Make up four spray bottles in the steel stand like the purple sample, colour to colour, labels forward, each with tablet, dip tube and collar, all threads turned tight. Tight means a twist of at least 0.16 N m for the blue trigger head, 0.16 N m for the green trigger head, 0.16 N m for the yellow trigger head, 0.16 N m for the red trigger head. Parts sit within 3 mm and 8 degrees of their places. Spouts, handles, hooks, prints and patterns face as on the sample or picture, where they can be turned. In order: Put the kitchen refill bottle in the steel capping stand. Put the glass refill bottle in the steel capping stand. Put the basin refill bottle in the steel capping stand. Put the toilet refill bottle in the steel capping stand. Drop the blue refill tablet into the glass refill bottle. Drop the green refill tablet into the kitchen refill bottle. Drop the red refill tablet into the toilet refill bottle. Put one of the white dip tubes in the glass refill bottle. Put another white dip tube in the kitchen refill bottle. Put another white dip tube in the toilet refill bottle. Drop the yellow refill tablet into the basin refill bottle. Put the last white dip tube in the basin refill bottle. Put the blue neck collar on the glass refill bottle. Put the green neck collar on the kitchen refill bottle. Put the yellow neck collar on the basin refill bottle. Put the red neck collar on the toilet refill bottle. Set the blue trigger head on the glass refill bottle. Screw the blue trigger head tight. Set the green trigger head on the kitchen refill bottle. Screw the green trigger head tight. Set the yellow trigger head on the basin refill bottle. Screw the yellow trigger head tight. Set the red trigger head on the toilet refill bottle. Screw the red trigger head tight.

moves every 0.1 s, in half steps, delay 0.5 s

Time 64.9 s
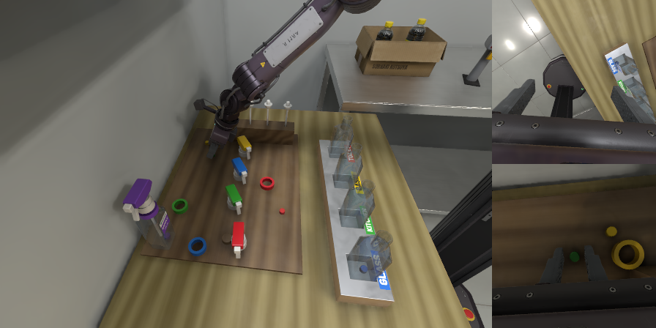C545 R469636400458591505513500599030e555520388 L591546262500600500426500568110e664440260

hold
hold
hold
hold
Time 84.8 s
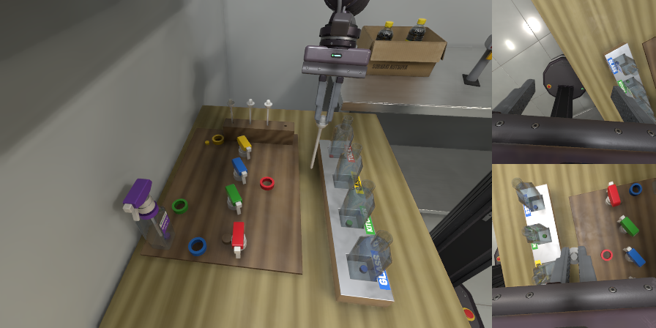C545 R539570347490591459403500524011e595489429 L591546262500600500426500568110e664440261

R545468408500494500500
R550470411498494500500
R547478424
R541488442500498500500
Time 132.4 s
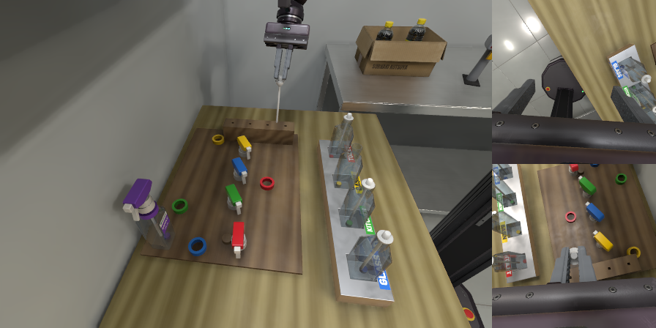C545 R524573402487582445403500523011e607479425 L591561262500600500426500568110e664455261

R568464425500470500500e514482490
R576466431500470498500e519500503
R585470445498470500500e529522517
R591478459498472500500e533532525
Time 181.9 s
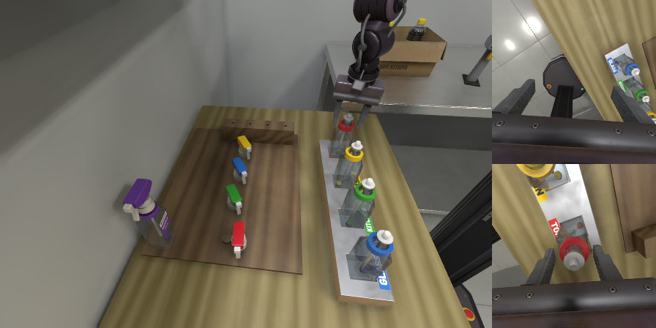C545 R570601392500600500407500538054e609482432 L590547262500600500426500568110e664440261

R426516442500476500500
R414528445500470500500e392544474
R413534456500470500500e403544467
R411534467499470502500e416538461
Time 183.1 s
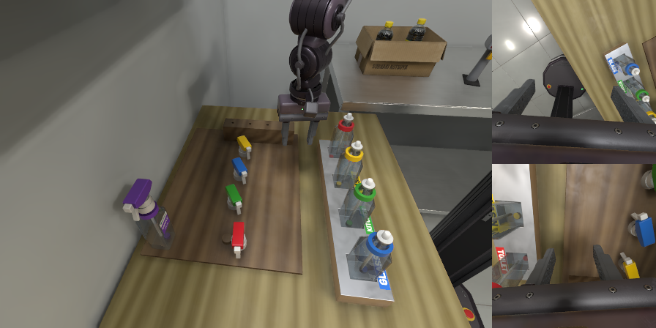C545 R526606373500600500400500491054e572496416 L591546262500600500426500568110e664440261

R434528508500486502500
R461526508
R485524506
R499514502
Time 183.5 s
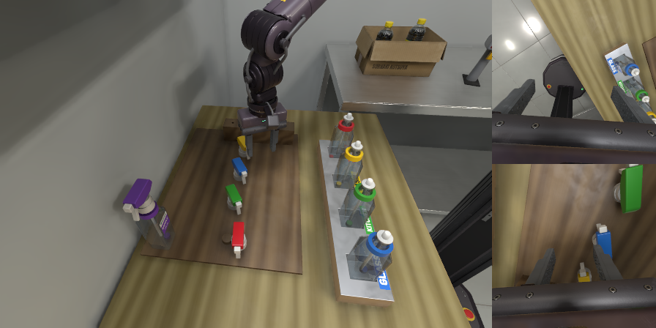C545 R503613374501600500405501468054e560505404 L590547262500600500426500568110e664440261

R505500503500500502500
R504496501
hold
R502500500500500502488
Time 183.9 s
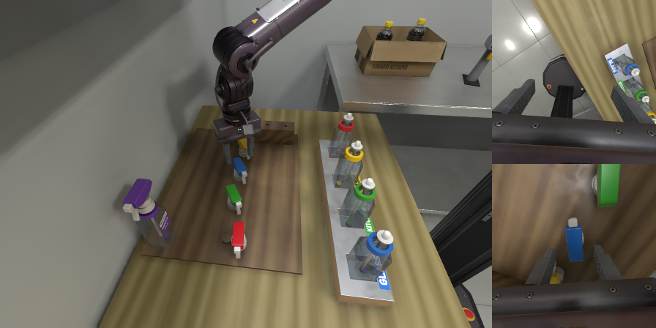C545 R493620375501600500408501462054e555511394 L590547262500600500426500568110e664440261

R502508500
R504518501
R504526501500502500500
R505530503e489518474
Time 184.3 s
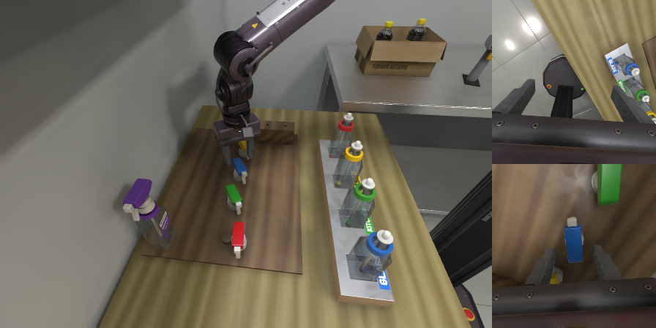C545 R493620375500600500408500462054e555511394 L591546262500600500426500568110e664440261

R504528501e491516473
R502520500
R504510501
hold
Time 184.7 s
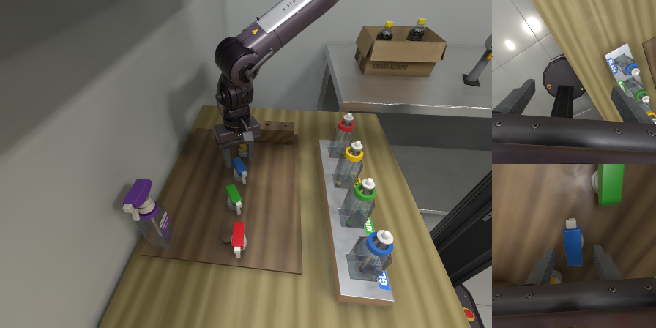C545 R493624375500600500407500462048e554513392 L591547262500600500426500568110e664440261

hold
hold
hold
hold
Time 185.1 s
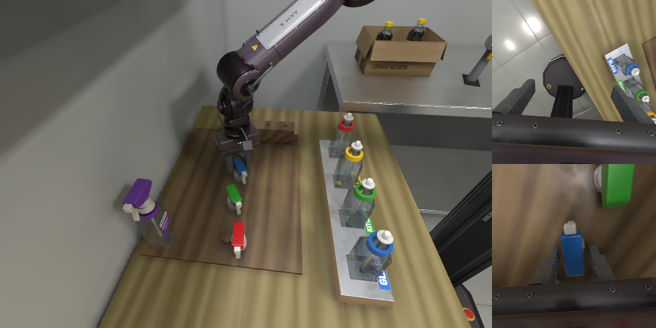C545 R493630375500600500407500462042e554516389 L590547262500600500426500568110e664440261

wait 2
R506496500500500500460
R506496500500500500460
R504496501500500500460
R504498499
R504498499
R504498501500500500467
hold
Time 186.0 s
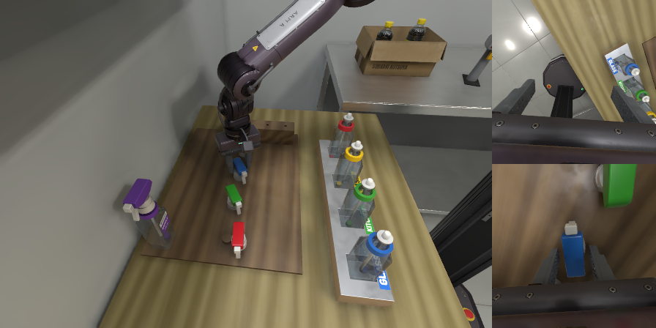C545 R493629376500600500407500463042e554515389 L591547262500600500426500568110e664440261

hold
hold
hold
hold
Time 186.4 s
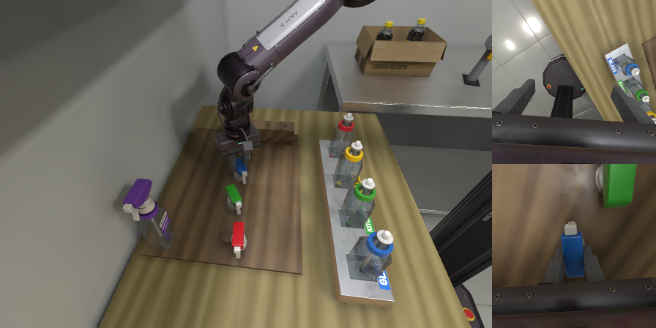C545 R493629376500600500407500462024e554515389 L590547262500600500426500568110e664440261

hold
R504482499
R505464497
R513446484500502502500
R521434470502504501500
R528430448507508502500
R534434432511512503500
R537438425516514504500
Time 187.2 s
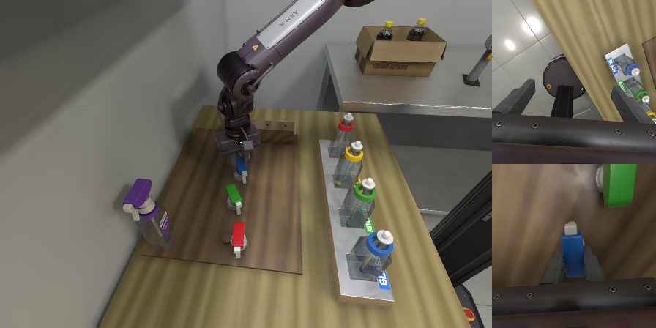C545 R493627376500600500407500463024e554513391 L590547262500600500426500568110e664440261

R538444420517516504500
R540448420519516503500
R540450422517516504500
R540454428513516503500e474482438
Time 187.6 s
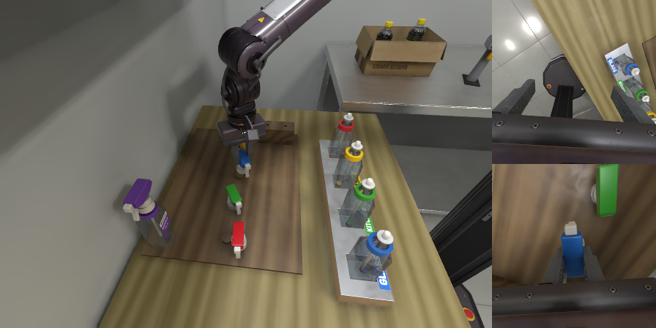C545 R498613367498600504406499467024e556507396 L591546262500600500426500568110e664440261

R540460436511514501500e472456431
R542458436507516502500e479444431 Le492504500
R548456430502518501500e485444434 Le492506500
R556454426498518499500e491450440
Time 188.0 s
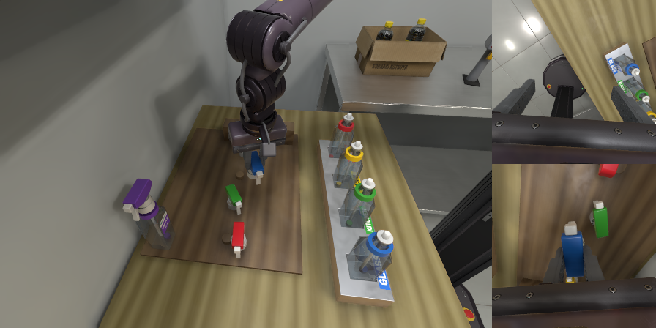C545 R506601349496598518402500478024e552507388 L590547262501600500426500568110e664440261

R562456427493518498500e496464460
R569458429487518499500e500466477
R574462432484518500500e503464487
R579466437482518501500e503476497
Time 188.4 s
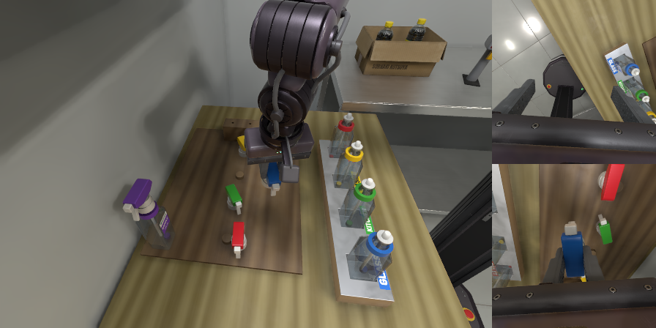C545 R514592334497597525400499490024e548496375 L591547262501600500426500568110e664440261

R586472441480518501500
R593480450480516503500
R595492461484514502500
R586510474490510501500
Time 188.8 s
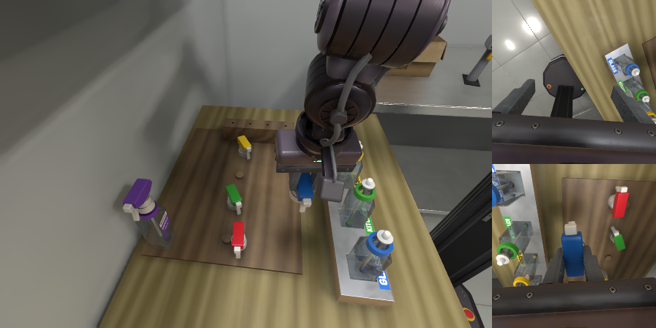C545 R528583317500598518400500504024e548487370 L591547262500600500426500568110e664440261

R564530484494506500500
R537538493
R516534500
R504524501
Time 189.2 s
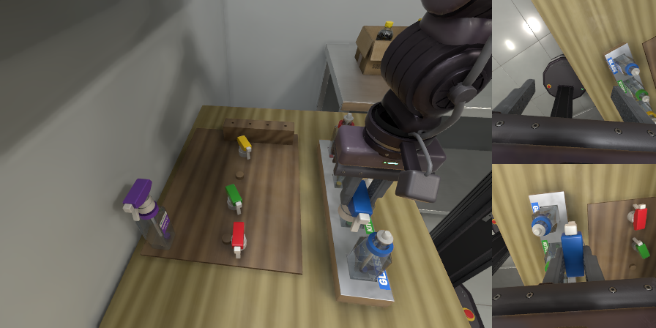C545 R547578305500600504401499517024e548487372 L591547262500600500426500568110e664440261

hold
hold
hold
R504498501
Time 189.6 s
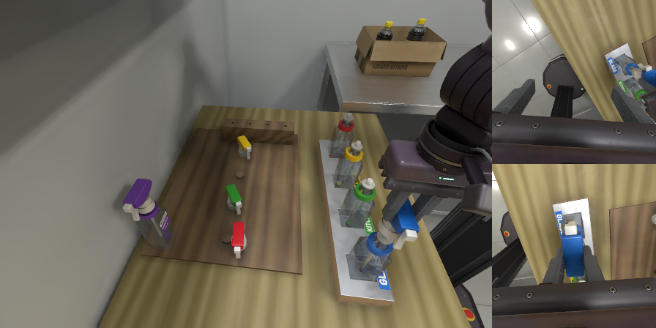C545 R558585302500600500402500521024e547490370 L591547262500600500426500568110e664440261

hold
R502502501500502502500
R502504501
R504508499500500500500
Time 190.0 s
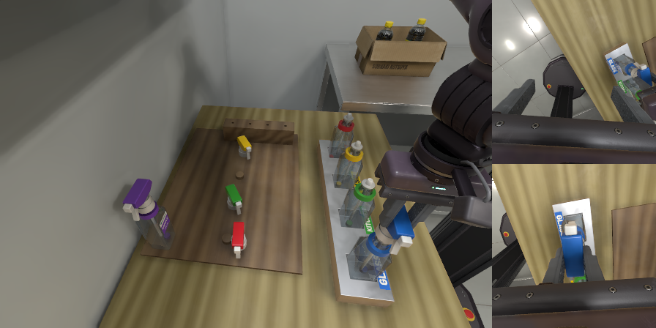C545 R558587302500600500402500521024e547491370 L590547262500600500426500568110e664440261

R504510499e499496490
R502512501e499498490
R502512501
R502510501
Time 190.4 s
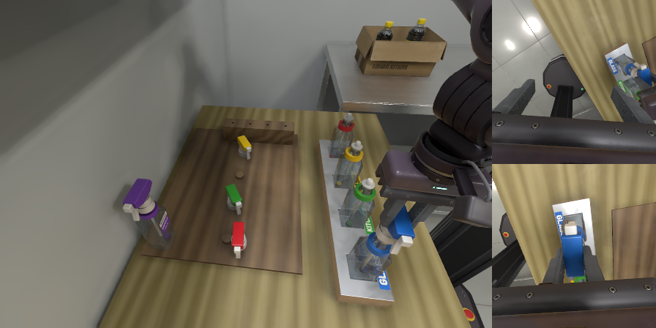C545 R558588302499600500402499522024e547491369 L590547262500600500426500568110e664440261

R502506501
hold
hold
hold
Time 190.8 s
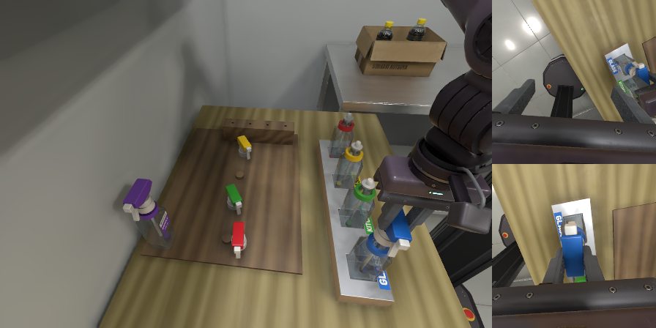C545 R558590302500600500402500522024e547491368 L591547262500600500426500568110e664440261

hold
R504500499500502500500
R504500499500516500500
R504500501500536500500
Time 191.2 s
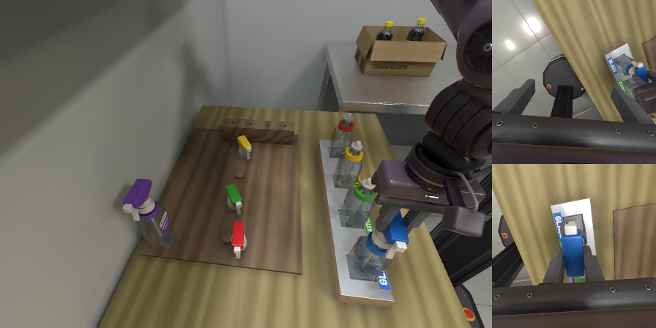C545 R558591302500600500402500522024e547491368 L591547262500600500426500568110e664440261

R504500501498566500500
R504500501500590500500
R504500499500600500500
R504500501500604500500e500506498
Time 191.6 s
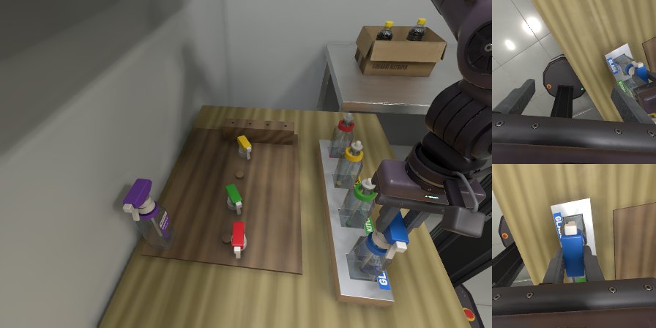C545 R558591302500600500404500527024e547492368 L591547262500600500426500568110e664440261

R504500501500604500500
R504500501500602500500
R504500501500602500500
R504500501500604500500e500506498
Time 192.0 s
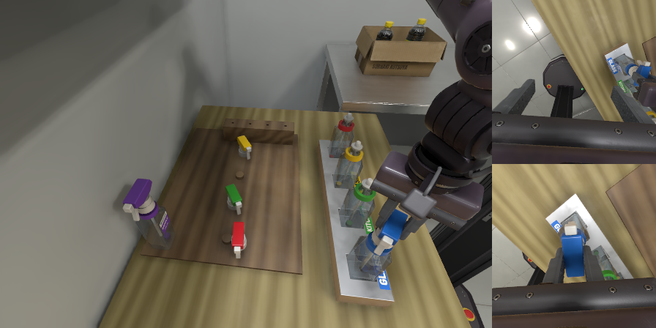C545 R558591302500600500437500578024e547494369 L591547262500600500426500568110e664440261

R504500501500604500500
R504500499502602500500
R502500500500602498500
R504500501500602498500e500506500 Le494504501
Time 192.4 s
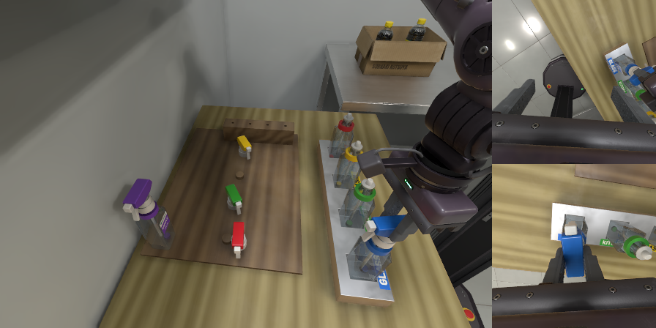C545 R558591302500600500511500599024e547496370 L591547262500600500426500568110e664440261

R504498501500602500500
R504498501500598500500
R504498501500582498500
R504498501501560498500
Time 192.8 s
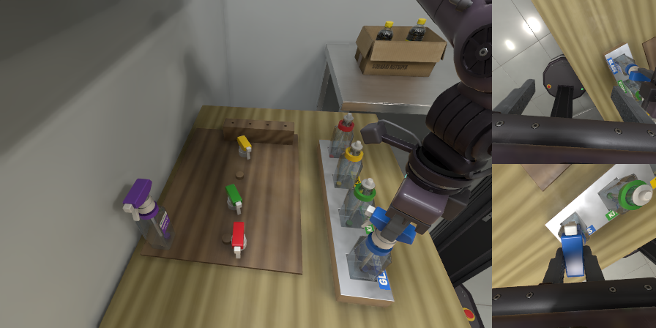C545 R558592302500600500585500553024e547498370 L591547262500600500426500568110e664440261

R504498501501532498500
R504498501500510498500
hold
hold
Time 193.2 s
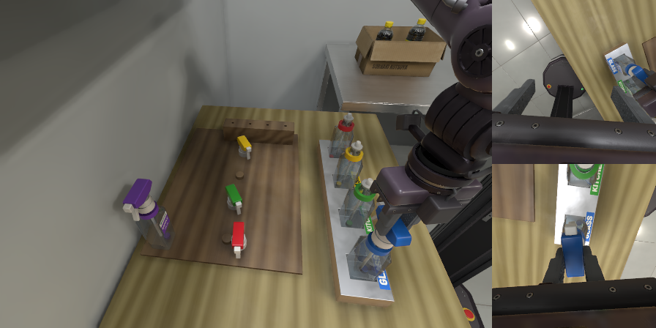C545 R558592302500600500599500489024e547499371 L590547262500600500426500568110e664440261

R506498500502500500514
hold
hold
R504498501500500498500
